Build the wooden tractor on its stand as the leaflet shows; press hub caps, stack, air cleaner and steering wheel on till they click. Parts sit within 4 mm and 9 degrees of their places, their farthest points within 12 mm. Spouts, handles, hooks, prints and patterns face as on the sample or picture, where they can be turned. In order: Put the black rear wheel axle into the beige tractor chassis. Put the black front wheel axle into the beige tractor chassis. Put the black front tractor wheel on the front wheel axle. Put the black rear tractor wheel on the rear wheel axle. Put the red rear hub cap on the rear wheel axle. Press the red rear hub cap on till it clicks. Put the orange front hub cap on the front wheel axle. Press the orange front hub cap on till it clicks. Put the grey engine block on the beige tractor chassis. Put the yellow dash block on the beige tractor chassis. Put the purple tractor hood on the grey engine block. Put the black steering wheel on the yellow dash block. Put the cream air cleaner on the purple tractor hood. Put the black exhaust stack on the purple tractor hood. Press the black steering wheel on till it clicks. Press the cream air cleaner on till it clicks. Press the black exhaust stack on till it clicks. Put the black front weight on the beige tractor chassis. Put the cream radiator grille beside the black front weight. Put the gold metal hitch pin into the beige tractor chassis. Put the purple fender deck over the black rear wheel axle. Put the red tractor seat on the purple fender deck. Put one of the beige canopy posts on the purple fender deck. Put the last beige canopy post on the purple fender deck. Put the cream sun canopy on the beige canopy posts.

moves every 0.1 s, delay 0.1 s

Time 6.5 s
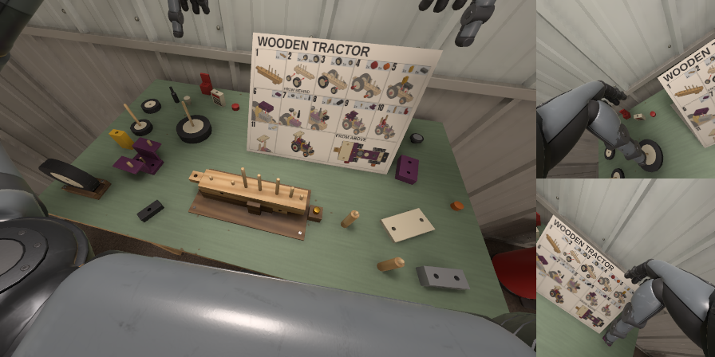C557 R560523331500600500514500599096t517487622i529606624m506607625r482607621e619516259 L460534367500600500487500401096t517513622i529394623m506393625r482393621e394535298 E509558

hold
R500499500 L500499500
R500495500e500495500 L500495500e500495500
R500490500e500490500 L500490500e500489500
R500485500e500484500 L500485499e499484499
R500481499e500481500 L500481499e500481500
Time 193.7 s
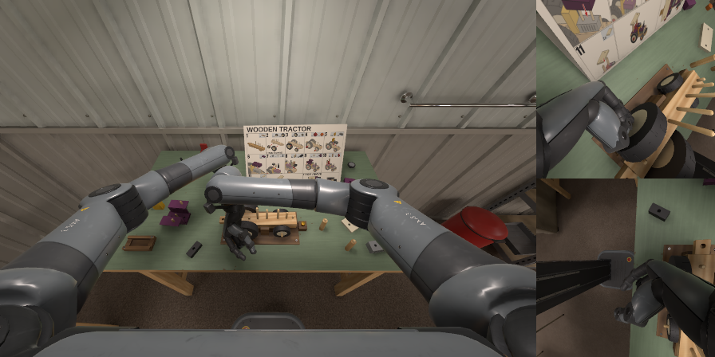C550 R485639297566542438446584500019t517521623i526571625m506543575r487540567e552582305 L473659350525550417461427444000t525458581i523454623m506456575r487460567e422582299 E500550

R499500498500482505500e490485507
R499500498499482505500
R500501498499482505500
R501501497499482505500
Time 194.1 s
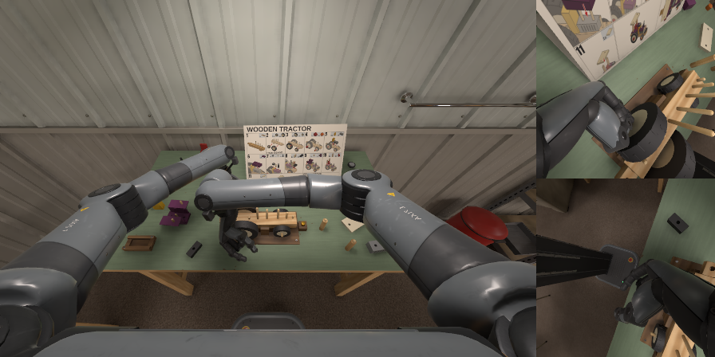C550 R485640297576546454443581486019t517521623i526571625m506543575r487540567e549578306 L473659350525550417461427444000t525458581i523454623m506456575r487460567e422582299 E500550

R501501497499482505500
R501500497499482505500
R500500497498482504500e492491503
R500501498498482504500e490483506
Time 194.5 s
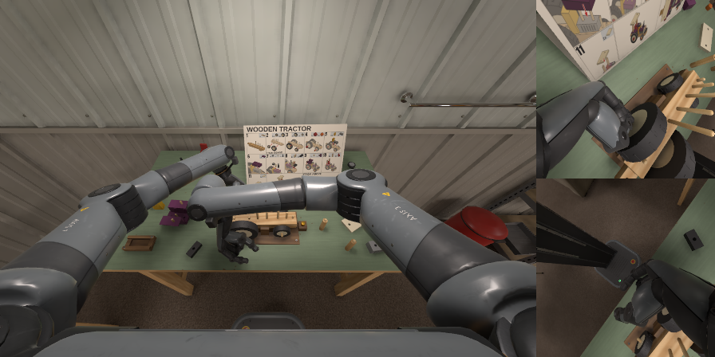C550 R486640297582551475443576469019t517521623i526571625m506543575r487540567e546577306 L473659350525550417461427444000t525458581i523454623m506456575r487460567e422582299 E500550

R500501499498482504500
R500502500498482504500
R499503501498482504500
R497503502499482504500
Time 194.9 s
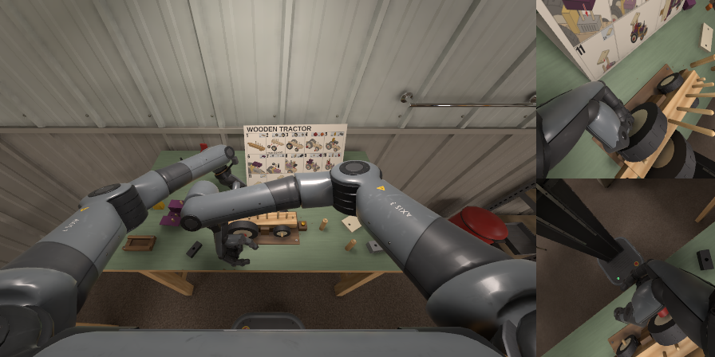C550 R486641297583556498451571450019t517521623i526571625m506543575r487540567e542573307 L473659350525550417461427444000t525458581i523454623m506456575r487460567e422582299 E500550

R496504503500482503500
R494505505500482504500
R494506507500482504500
R494506507501482504500
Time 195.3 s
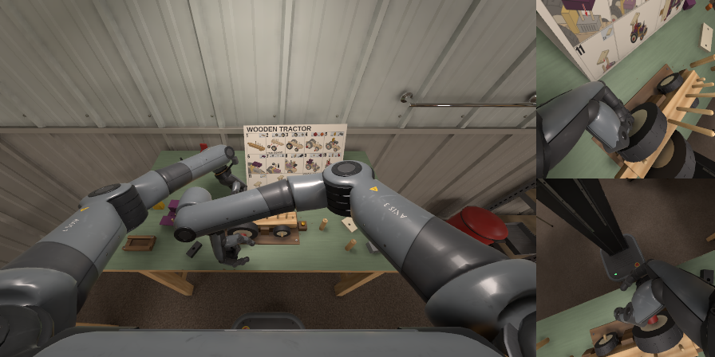C550 R483644300577561520462568438019t517521623i526571625m506543575r487540567e538573307 L473659350525550417461427444000t525458581i523454623m506456575r487460567e422582299 E500550

R494506508501482505500
R494506507500482505500
R494506507499482504500
R494506508499482504500
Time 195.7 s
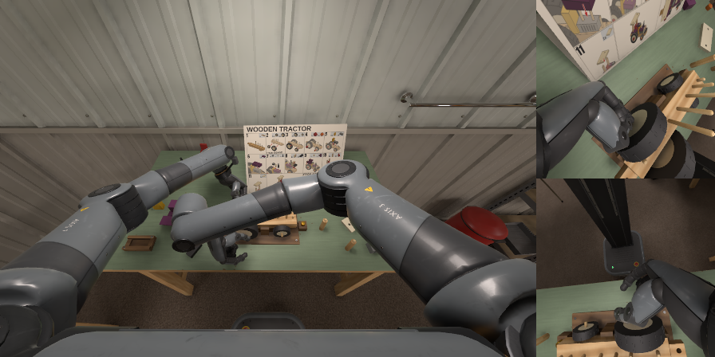C550 R480647304565565539476566429019t517521623i526571625m506543575r487540567e536572306 L473659350525550417461427444000t525458581i523454623m506456575r487460567e422582299 E500550

R494506508499482505500
R495506508499481505500
R495506508499482504500
R495506508499484503500
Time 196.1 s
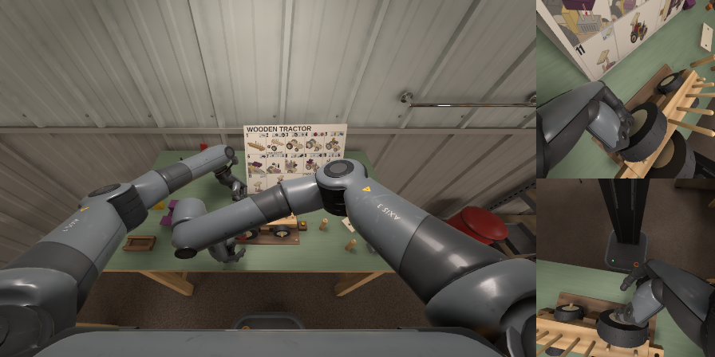C550 R477649308548570553492564423019t517521623i526571625m506543575r487540567e536571307 L473659350525550417461427444000t525458581i523454623m506456575r487460567e422582299 E500550

R496505507499486503500
R497503504499490503500
R499502503499494502500
hold
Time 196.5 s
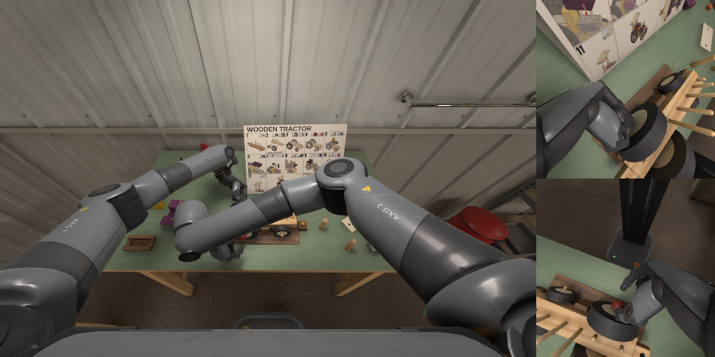C550 R475651310537572559501563422019t517521623i526571625m506543575r487540567e536571307 L473659350525550417461427444000t525458581i523454623m506456575r487460567e422582299 E500550

R500500500500499500500
hold
hold
Rt504502501i500504501m500500501
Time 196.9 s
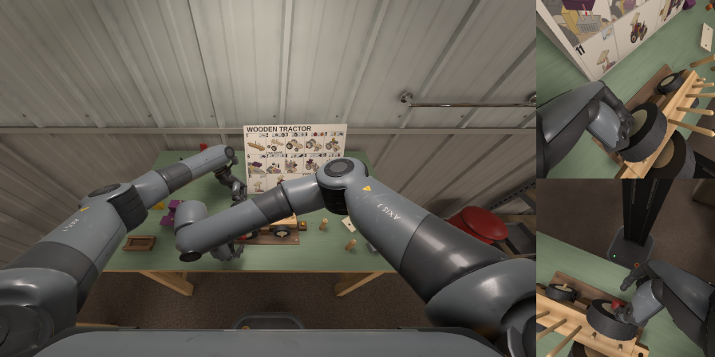C550 R475651311536572559502562422019t517521623i526571625m506543575r487540567e536571307 L473659350525550417461427444000t525458581i523454623m506456575r487460567e422582299 E500550

Rt529515498i502524500m500500515r500499506
Rt548536486i505545491m500529544r500509533
Rt546553469i506555479m500581542r497550552
Rt518560458i505542476m500599511r492593529
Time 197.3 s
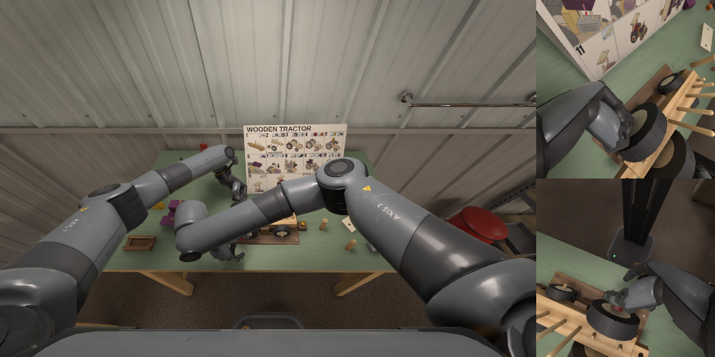C550 R475651311536572559502562422025t567554610i530617617m506575622r487552605e536571307 L473659350525550417461427444000t525458581i523454623m506456575r487460567e422582299 E500550

Rt493547465i503524481m500572485r492591493
Rt486526481i501510490m500530483
Rt494506496i500501500m500507494
Rt497494506i497477519m500479512r500496504
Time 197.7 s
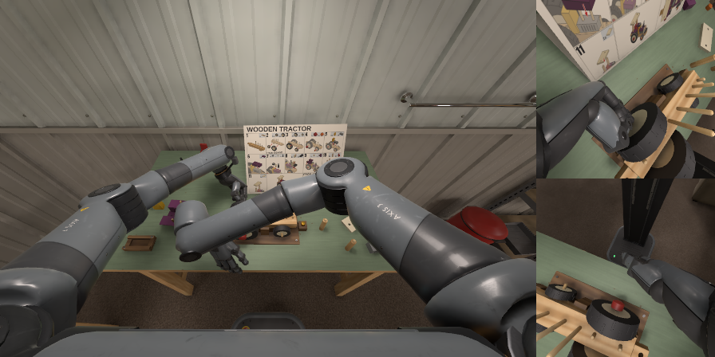C550 R475651311536572559502562422027t563600576i533641599m506647608r478641600e536571307 L473659350525550417461427444000t525458581i523454623m506456575r487460567e422582299 E500550

Rt492480512i494445529m500432514r504457521
Rt481467510i492426522m500406481r508414505
Rt470458501i493431504m500428455r507414465
Rt472465494i496459496m500469461r504448448
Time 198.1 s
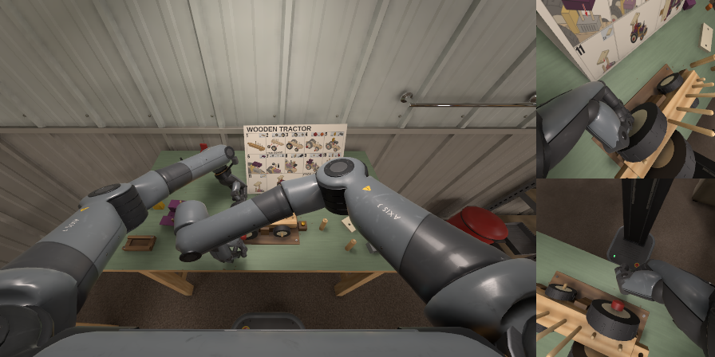C550 R475651311536572559502562422000t543567588i525565628m506550595r486555603e536571307 L473659350525550417461427444000t525458581i523454623m506456575r487460567e422582299 E500550

Rt481478493i498481495
Rt490491496i500499500m500498493
Rt490496495i501507503m500500495r500500496
R500501500t490497496i501507503r500500499
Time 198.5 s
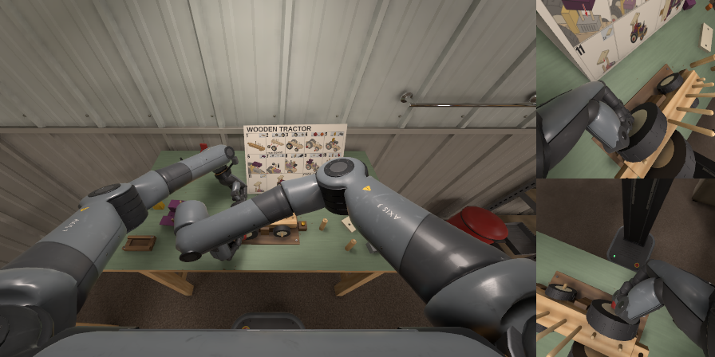C550 R475651311536572559502562422000t535548586i523539620m506544577r487540568e536571307 L473659350525550417461427444000t525458581i523454623m506456575r487460567e422582299 E500550

R500502500t490497495i500505502m500500499
R500505500t490497496i501508504
R500508501t491497495 L500500499
R500509501t491496496i501508504 L500500497
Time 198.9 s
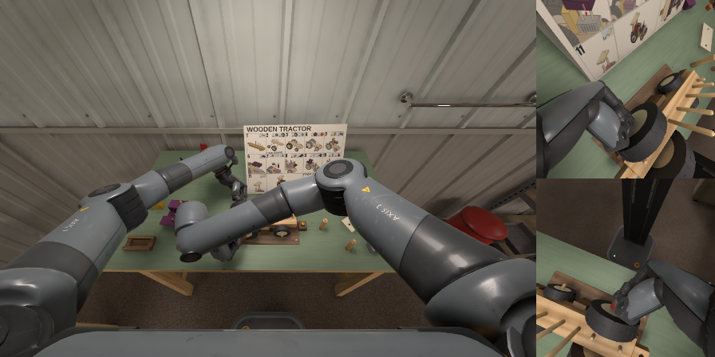C550 R475653311536573559502562422000t535546586i523537620m506544575r487540567e536571307 L473659350525550417461427444000t525458581i523454623m506456575r487460567e422582299 E500550

R500510501t491496495 L500500495
R500510501t491496496 L500500493i500497501
R499509502i501508504 L501500491i500498501
R499506503i501509504 L501500489i500498501
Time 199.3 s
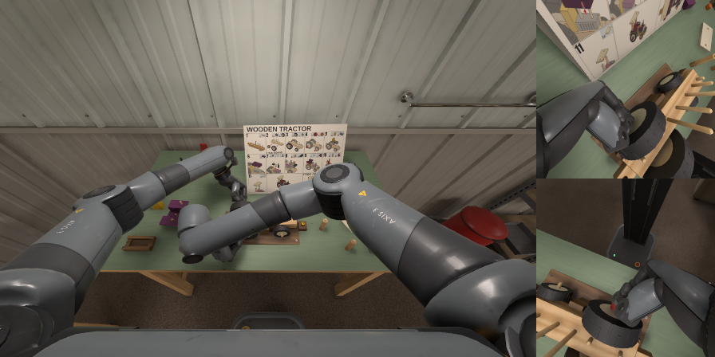C550 R475657311536573559502562422000t535545585i523536619m506544575r487540567e535573305 L473659348525550417461427444000t525458581i524452624m506456575r487460567e420582297 E500550

R501503507500500500500t492496496i501511504 L502501486t500499499i500501500
R502501510i501512505 L503503486t499499499
R502501513i501514506 L503504486
R502501516t493497496i501516507
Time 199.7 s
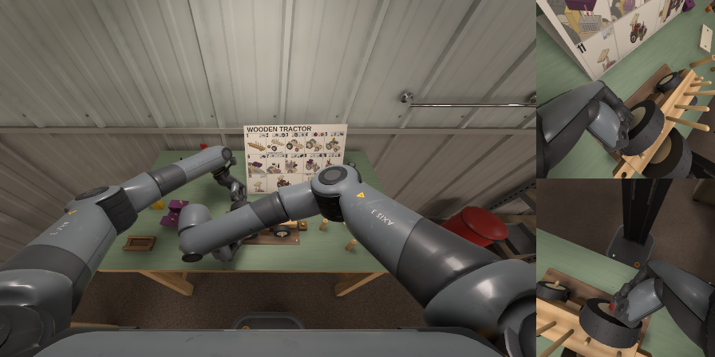C550 R475658312536573558502561421000t535543584i523537619m506544575r487540567e534574305 L473658348526551418462428442000t525457581i524447626m506456575r487460567e417582297 E500550

R502502518i501515506 L504506487t499499500
R503505517t498499497i501513504 L504508490i499506498
Rt498500498i501512503 L504508495i499507498
Rt497501498i501510503 L503508500i499508497
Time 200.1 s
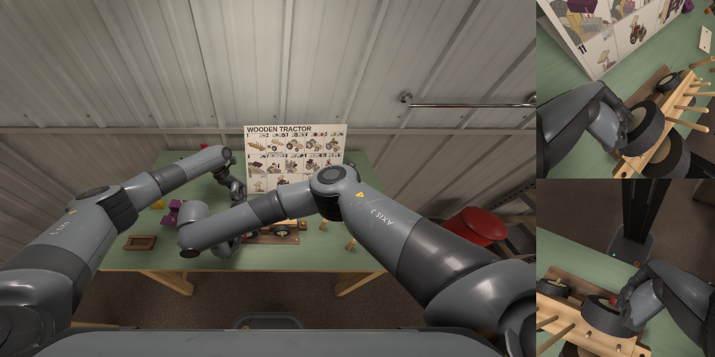C549 R474657315536573558502562421000t528541582i524549624m506544575r487540567e534574306 L473657349527551418462428442000t523456581i524449625m506456575r487460567e418582298 E500550

Rt498501498i500506502 L502507506i499508497
R504505507t498502498i500499500 L501504509
R502501495i499493498 L501501508
R501499486i499492498 L500499504i500501499
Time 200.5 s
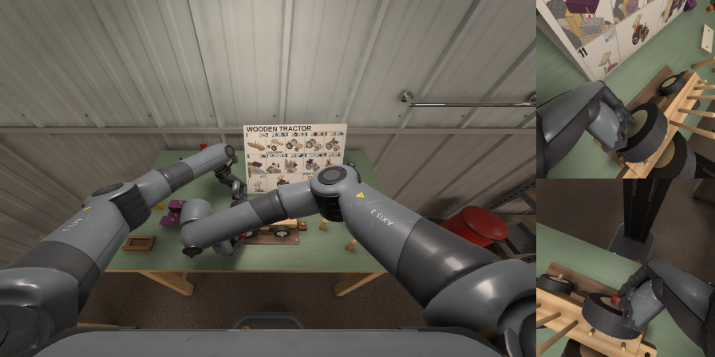C550 R475658315536573558502562421000t525542581i524559627m506544575r487540567e534574304 L473659351525549417461427445000t523456581i523454623m506456575r487460567e423582299 E500550

R501499482i499491498 Li500499500
R501500484t500501499
R501500489i500496499 Li500498501
R500500494t499501500i500499499
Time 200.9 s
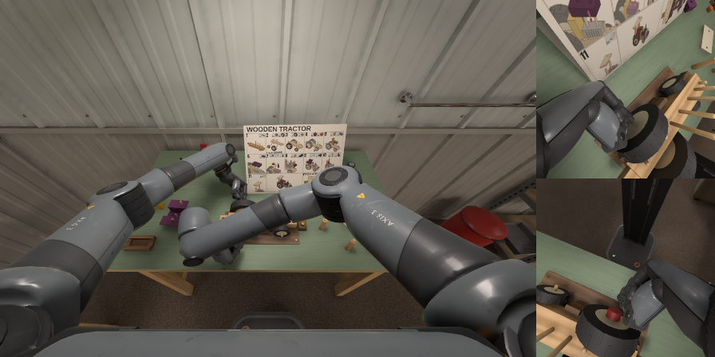C550 R475658309536573559502562422000t524543581i524548624m506544575r487540567e535575305 L473659352525550417461427444000t523457581i523453624m506456575r487460567e425582300 E500550

Ri500499500 Li500499500
Li500501500
hold
hold
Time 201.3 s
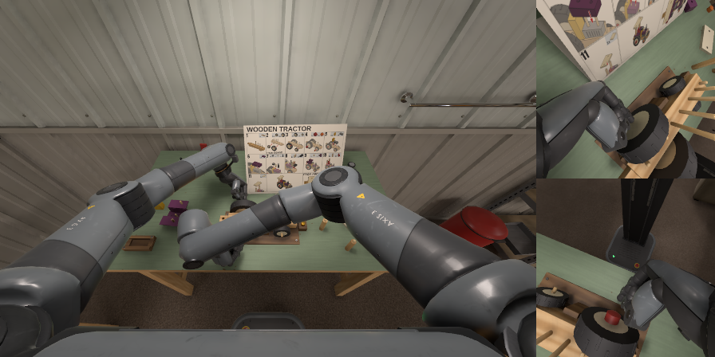C550 R475658309536573559502562422000t523544581i523547624m506544575r487540567e535575305 L473659352525550417461427444000t523456581i524453624m506456575r487460567e425582300 E500550

Ri500499500
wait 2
R500499499 Li500501500
R500498499
R500496498 Li500501500
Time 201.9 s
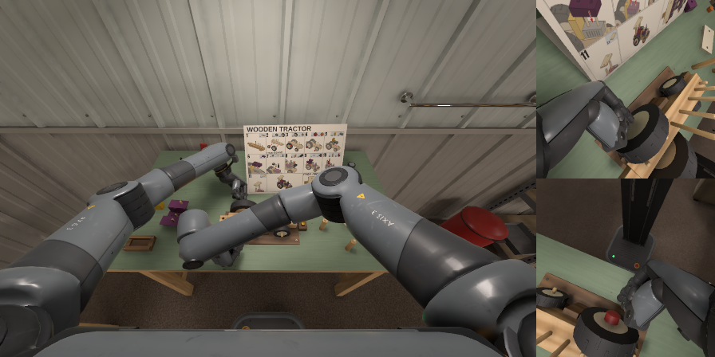C550 R475658308536573559502562422000t523544581i523547624m506544575r487540567e535575305 L473659352525550417461427444000t523456581i524452624m506456575r487460567e425582300 E500550

R500494497
R500489498
R500485499
R500484499
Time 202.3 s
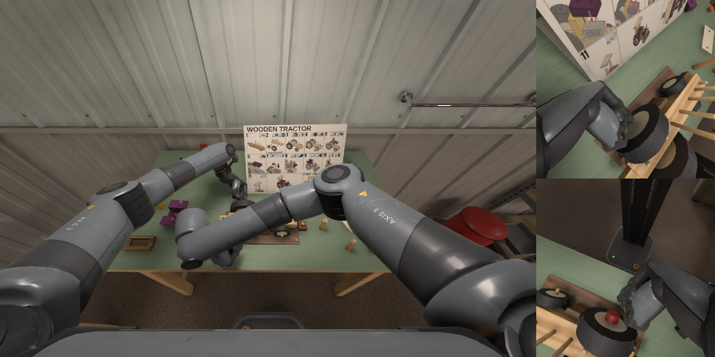C550 R475654307536573559502562422000t523544581i523547624m506544575r487540567e536573306 L473659352525550417461427444000t523456581i523453624m506456575r487460567e425582300 E500550

R500486500
R501490500
R500494500
R500497500
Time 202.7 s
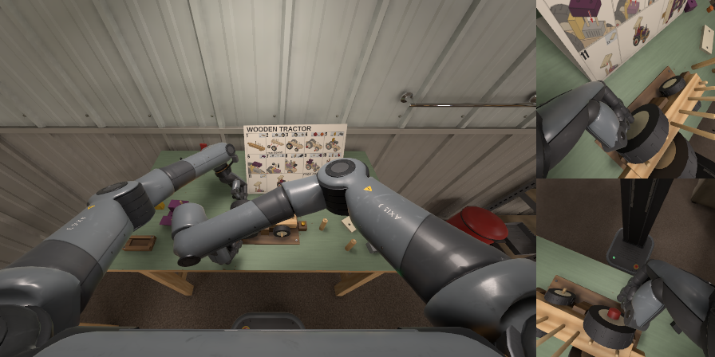C550 R475649307536573559502562422000t523544581i523547624m506544575r487540567e537571307 L473659352525550417461427444000t523456581i523453624m506456575r487460567e425582300 E500550

hold
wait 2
Rt500501502i500503501
Rt499500514i501517504
Rt497483535i504538504
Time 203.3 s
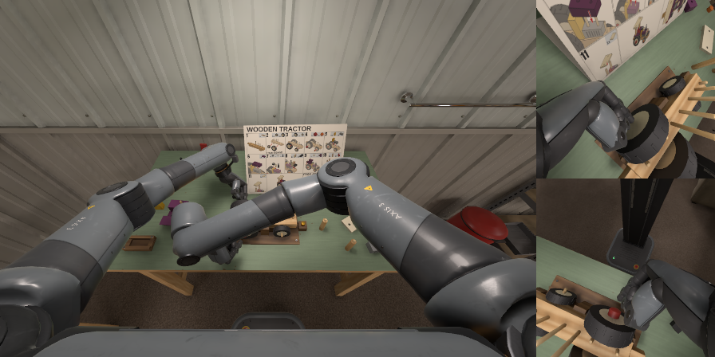C550 R475649307536573559502562422000t523544582i524549625m506544575r487540567e537571307 L473659352525550417461427444000t523456581i523453624m506456575r487460567e425582300 E500550

Rt494455539i504546500
Rt495446524i504542496
Rt497462506
Rt499483498
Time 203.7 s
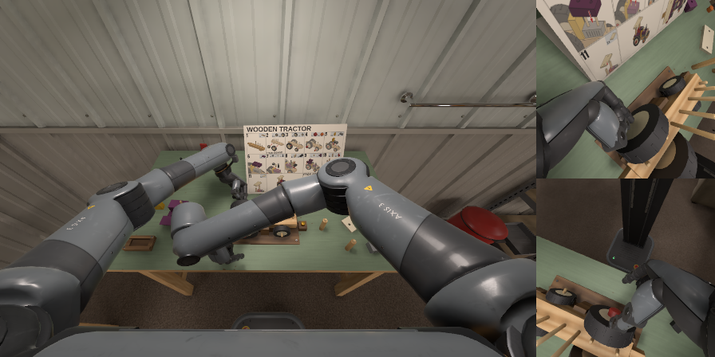C550 R475649307536573559502562422057t517497624i528598626m506544575r487540567e537571307 L473659352525550417461427444000t523456581i523453624m506456575r487460567e425582300 E500550

Rt500494499
hold
hold
R506497502499500500500t500504501i500495501 L500499500
R514493505498499500500t500510501i499489501 L501498501
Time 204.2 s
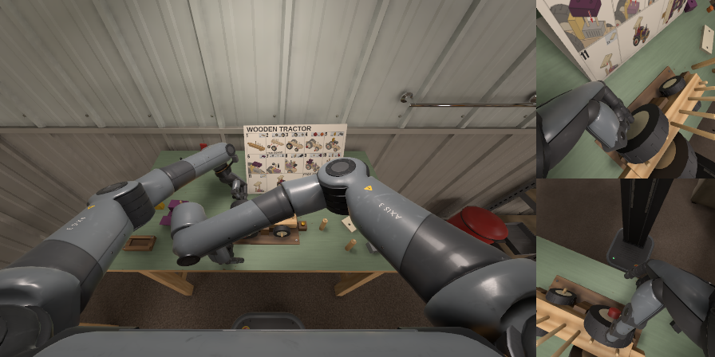C550 R475649307536573559502562422070t517487622i529605624m506544575r487540567e537571307 L473659352525550417461427444000t523456581i523453624m506456575r487460567e425582300 E500550

R527487510497498499500t500513501i499489500 L501495503
R538482514496497498500t500514501i499488500 L503493504
R545478516495496498500t500513500i499488500 L508488507
R547478516495495498500t500513500i499487500 L513485509501500499500
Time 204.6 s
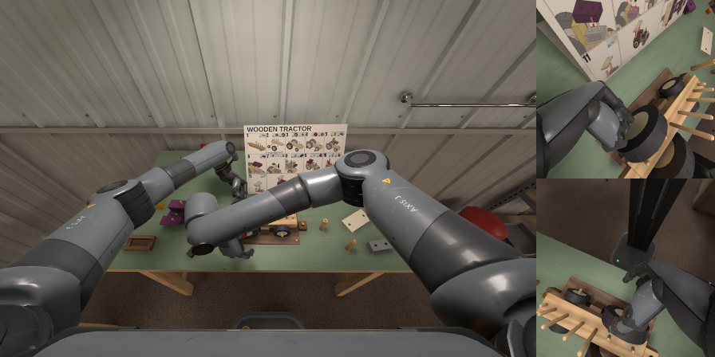C550 R486644311535575556505559419050t517501624i528591625m506544575r487540567e548567310 L474657353525550417461427444000t523456581i523453624m506456575r487460567e426581301 E500550

R547478517495495497500t500512500i499488500 L516483510501500498500e509490507
R547478517495496497500t500511500i499490500 L517484509501500498500
R547482517495496497500t500503500i500497500m500500499r500500499 L518487508502500497500
R547487517495496497500t500496500i500499500m500500499 L518491506503500497500
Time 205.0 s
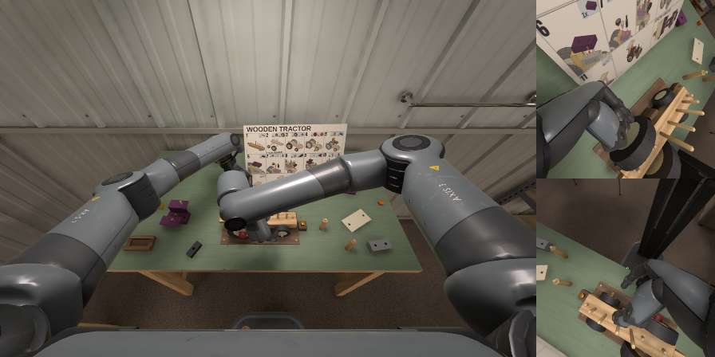C550 R508633319533578553514551415025t517518624i526574625m506544575r487540567e571558311 L481650358526550418459429443000t523456581i523453624m506456575r487460567e431577304 E500550

R547494517496496496500t500501500i500498500m500500501 L517493504503501497500
R548500518496496496500t500504500m500500501e532487490 L517495502503501496500
R549507518495495496500t500501500i500499500r500500501e529490489 L518500499504502495500
R548511518495495496500t500507499i499492499m500500498r500500499e524495489 L519505497504502495500
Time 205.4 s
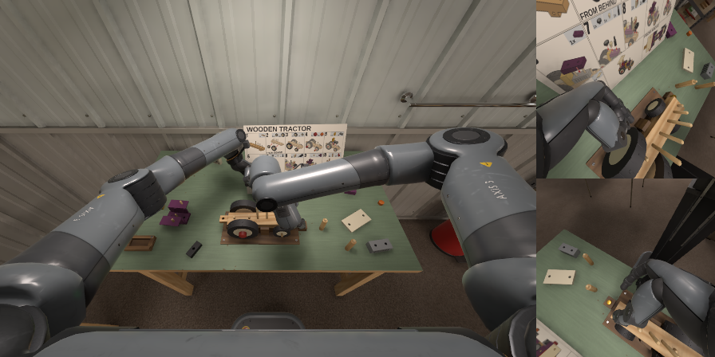C550 R528632327533580550522545413023t517518624i526573625m506544575r487540566e585553307 L488647359528553420454434441000t523456581i523453624m506456575r487460567e433578304 E500550

R548515517495496496500t500502500i500499500m500500499r500500501e523499488 L521511494504502495500
R549516517496496496500i500502500e521499488 L522516492504502495500
R549517517496495496500m500500501r500500501e518499489 L525522489504503494500
R548516518496495496500 L526525488504504494500
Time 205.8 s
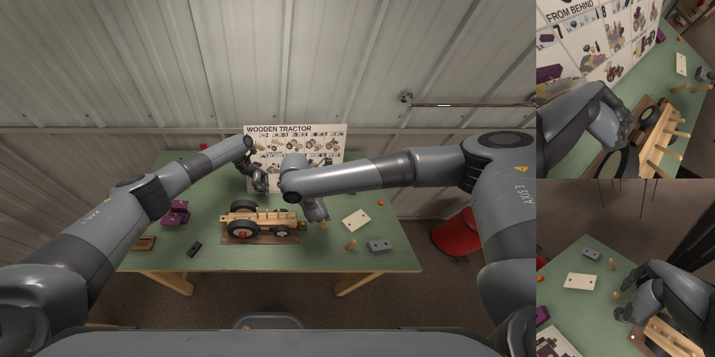C550 R549638335534582546530537412020t517521624i526572625m506544574r487540567e594552302 L498653357529555422447441439000t523456581i523453624m506456575r487460567e437582303 E500550

R548516517496495496500 L525526488504503495500
R548517517496495496500 L521523489504503496500
R548517517497495496500 L515516492502502497500
R548516517497496496500 L509510495501501498500
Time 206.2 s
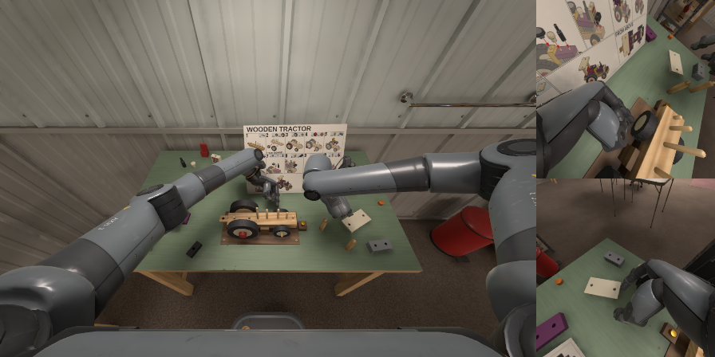C550 R570646343536583543538529412021t517520624i526573625m506544575r487540567e599553298 L508663352529557423440448439000t523456581i523453624m506456575r487460567e445587301 E500550

R548516516496496495500 L504505498
R547516516496495495500
R547516517497495495500e500505499
R548517517497495495500
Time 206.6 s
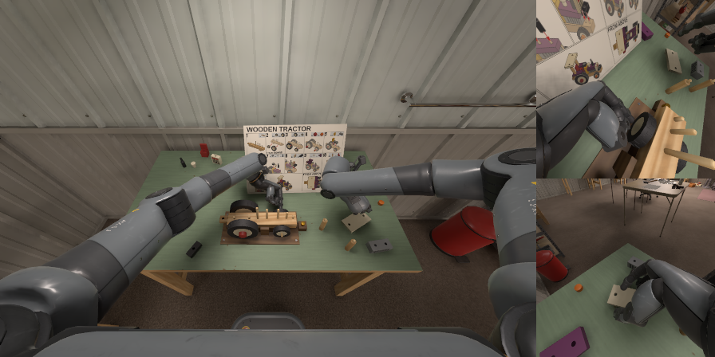C550 R591653350538583541546521414021t517520624i526573625m506544575r487540567e601556297 L509665351529557424439449439000t523456581i523453624m506456575r487460567e446587300 E500550

R547516518497495496500
R547516516497495496500
R542515515498496496500
R535513513499496496500
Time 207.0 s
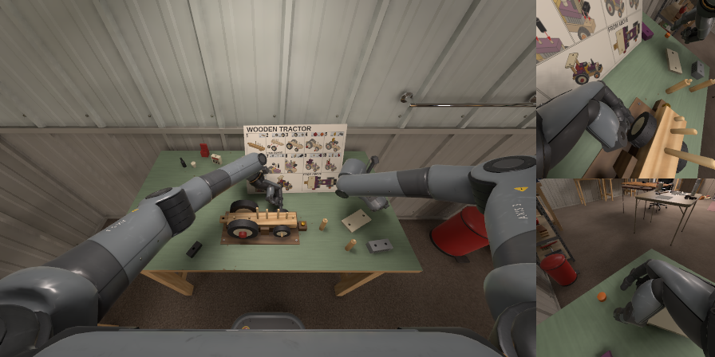C550 R611660358541582540553514416021t517520624i526573625m506544575r487540567e599562297 L509665351529558424439449439000t523456581i523453624m506456575r487460567e446587300 E500550

R525509509499497497500
R514505505500498498500
R506502502
hold
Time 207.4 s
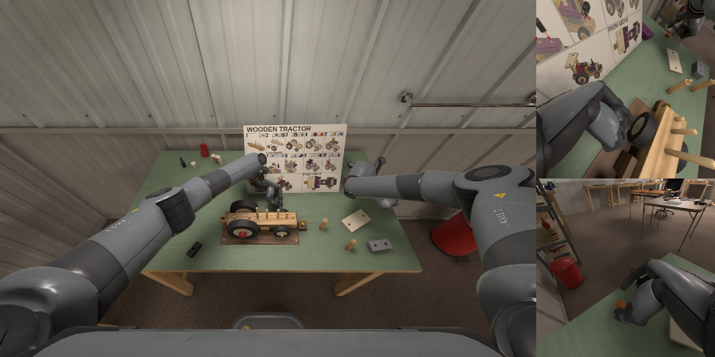C550 R621663361543581540556511418021t517520624i526573625m506544575r487540567e597565297 L509665351529557424439449439000t523456581i523453624m506456575r487460567e446587300 E500550

hold
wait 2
R499501500
R499504500 L499499498500500499500
R498508500 L499499497
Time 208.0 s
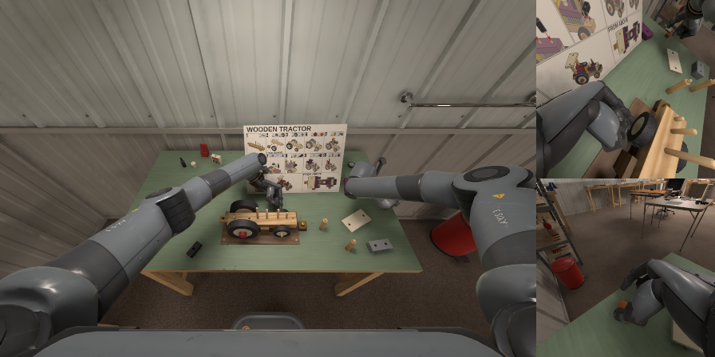C550 R621664361543581541557511418021t517520624i526573625m506544575r487540567e597566297 L509665351529557424439449439000t523456581i523453624m506456575r487460567e445587300 E500550

R498511500501500500500t500503500i500498500 L499500495
R498515500t500504500r500500499 L500500495
R500516499t500510498i499492498m500500498r500500498 L500500496
R500512500t500501500i500499500m500500499r500500499
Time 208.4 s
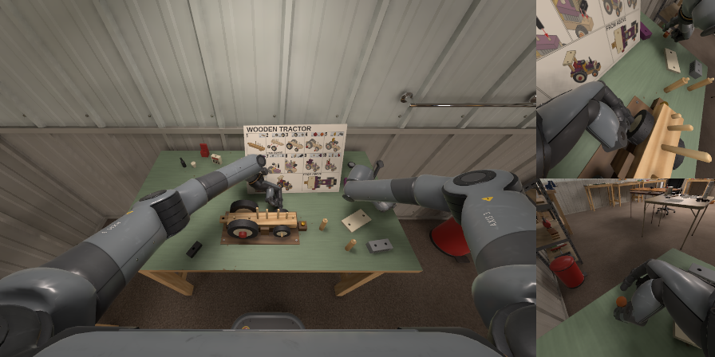C550 R621668362543581541557512418018t517523624i526571625m506544575r487540567e595569298 L509665350530557424439450439000t523456581i523453624m506456575r487460567e442588300 E500550

R500508500t500506499i499495499m500500499r500500499 L500500498
Rt500496501i500502501m500500501r500500501
hold
Rt499495500
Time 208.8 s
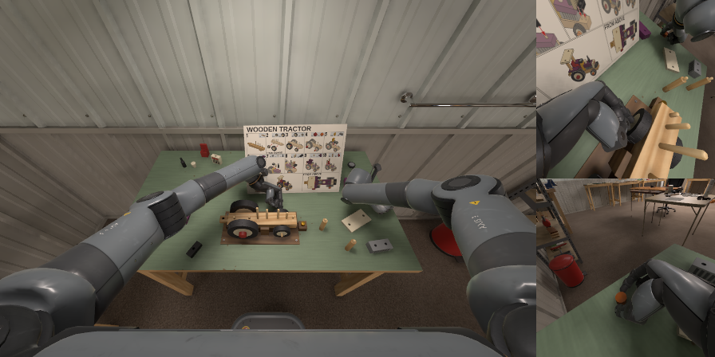C550 R620672362543580541557512418012t518527623i525567624m506544574r487540566e593572298 L509665349530557424439450439000t523456581i523453624m506456575r487460567e441589299 E500550

Rt499502500i500500501
Rt499506500i499494501
Ri500495500
R500502500t500508498i499493498m500500499r500500499
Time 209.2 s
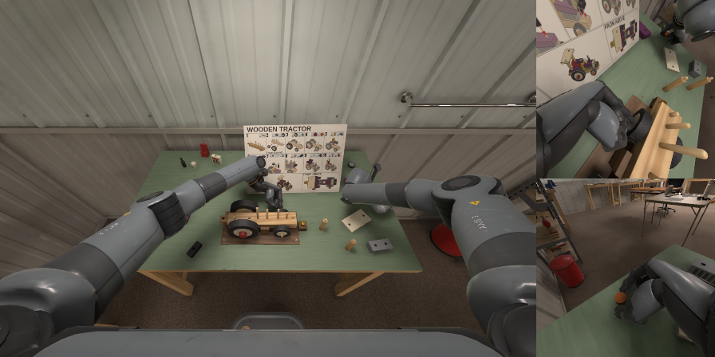C550 R621672362543580541557512418012t517526624i525566625m506544575r487540567e593572298 L509665349530557424439450439000t523456581i523453624m506456575r487460567e441589299 E500550

Rt501516496i499487495m500500497r500500497
Rt501520494i499483494
R501502499m500500497r500500497
Rm500500497r500500497
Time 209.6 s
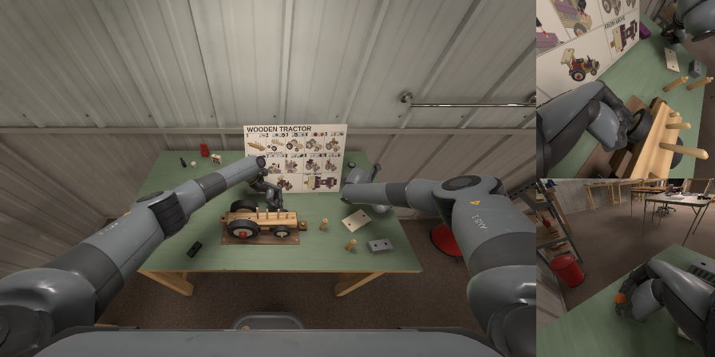C550 R620672362543580542557512419006t517529623i525561624m506544572r487540564e593572298 L509665349530557424439450439000t523456581i523453624m506456575r487460567e441589299 E500550

Ri499485494m500500497r500500497
R501500499m500500497r500500497
R501498499m500500497r500500497
R499493499
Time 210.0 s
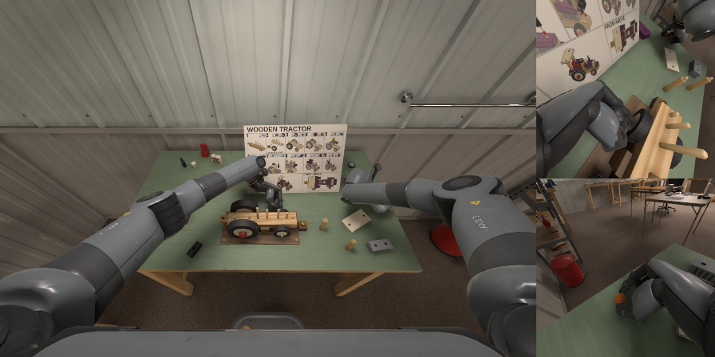C550 R621671362542580542557512418006t515530623i525561624m506544568r487540560e594572298 L509665349530557424439450439000t523456581i523453624m506456575r487460567e441589299 E500550

R497487498499502501500t504514496i499489496m500500497r500501498e505486501
R491480494499505504500t505508498i500494498m500500497
R484477490498509507500t505506499i500495499r500501499
R479474486497512509500t503507498i499494498m500501498r500501499
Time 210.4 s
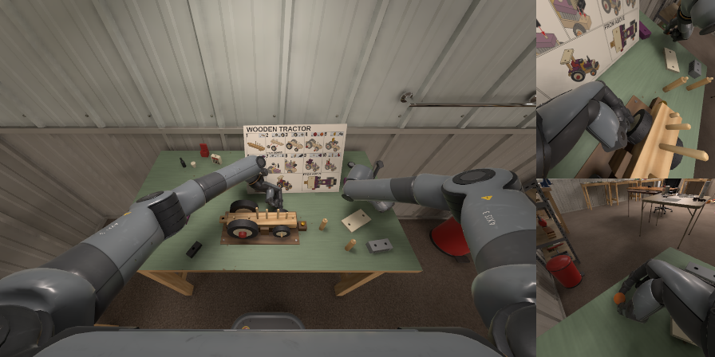C550 R618665360541583538552513416005t516531623i525562624m506544564r487541558e597564297 L509665349530557424439450439000t523456581i523453624m506456575r487460567e441589299 E500550

R476472484496514511500t502509498i499491497m500501499r500501499
R475473483497514512500t502511497i499489496r500501499
R475475483498514512500t502513496i499487495
R475479482498515512500t503514496i499486495
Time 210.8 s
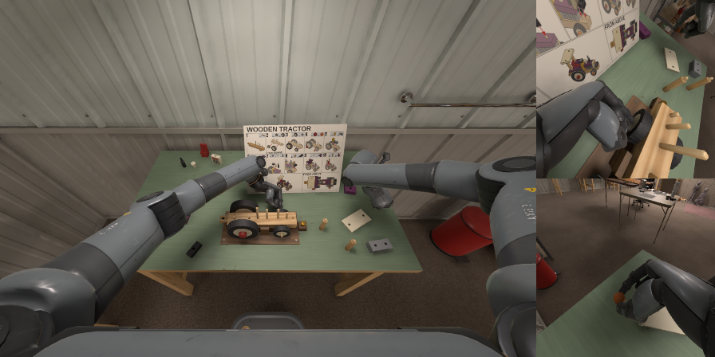C550 R607655352534590528532516407005t516532623i525561624m506545563r486542556e604556294 L509665349530557423439450439000t523456581i523453624m506456575r487460567e441589299 E500550

R474482482498515512500t503516495i499485494
R474487483500514513500e510486492
R475491483501514513500t504516495i499484494e510488491
R475495483501515512500e511493488
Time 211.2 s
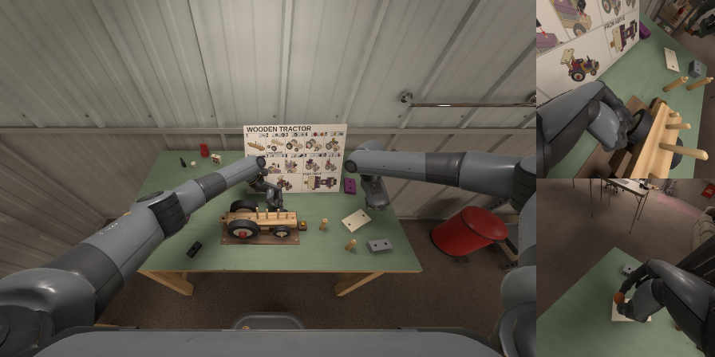C550 R597648345524595521512519403004t516532623i525561624m506545563r486543556e607551292 L509665349530557424439450439000t523456581i523453624m506456575r487460567e441589299 E500550

R474499482502515512500
R475500483503514512500
R475500483503514512500
R475500483504514512500
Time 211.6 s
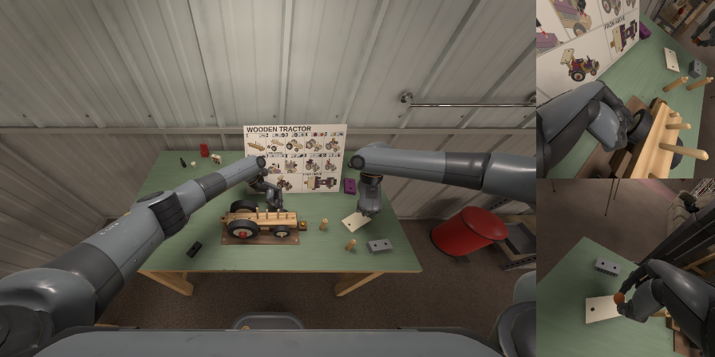C550 R586647338512597521488522403004t516532623i525561624m506545563r486543556e612549286 L509665349530557424439450439000t523456581i523453624m506456575r487460567e441589299 E500550

R474500482505514512500t504514496i499487496
R474500482506514511500t505516495i499486495
R475501481506514510500t505517495i499484494
R475500482507514510500
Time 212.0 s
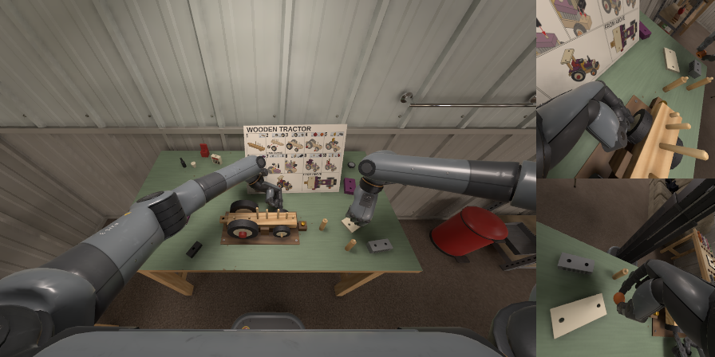C550 R575647330501597526464525410004t516532623i525561624m506545563r486543556e618547278 L509665349530557424439450439000t523456581i523453624m506456575r487460567e441589299 E500550

R474500482507514510500t504516495
R474501482508514509500
R474501482509514509500t504513496i499486495e507491482
R474501481509514508500t504515495i499485494
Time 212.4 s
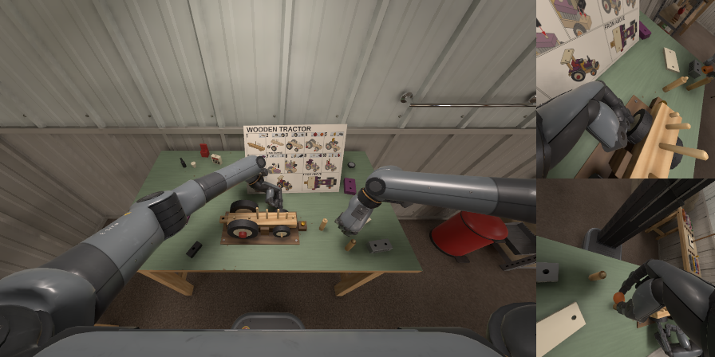C550 R563647323494593537442527423004t516532623i525561624m506545563r486543556e622545270 L509665349530557424439450439000t523456581i523453624m506456575r487460567e441589299 E500550

R474501482510514507500t504516495i499484494
R475502482510513507500
R476502483509512506500
R476503486509511505500e506520483
